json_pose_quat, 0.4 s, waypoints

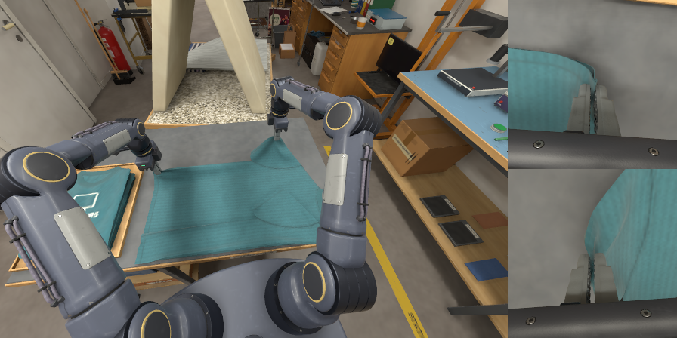R 622 -274 938, 0 0 -100, -99 12 0, 4. L 610 239 882, 2 -1 -100, 99 -12 2, 4. Base. Head -15 52. Camera 47 -19 1510, 59 -16 -79, -26 -97 0
{"right": {"position": [0.622, -0.274, 0.938], "rotation": [0.000, 0.663, -0.748, -0.001], "gripper": 0.004}, "left": {"position": [0.610, 0.239, 0.882], "rotation": [0.008, 0.749, 0.662, 0.004], "gripper": 0.004}, "base": [0.000, 0.000, 0.000], "head": [-0.260, 0.908]}

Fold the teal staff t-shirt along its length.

{"right": {"position": [0.582, -0.268, 0.968], "rotation": [0.001, 0.663, -0.748, -0.002], "gripper": 0.006}, "left": {"position": [0.592, 0.242, 0.895], "rotation": [0.015, 0.749, 0.662, 0.011], "gripper": 0.001}}
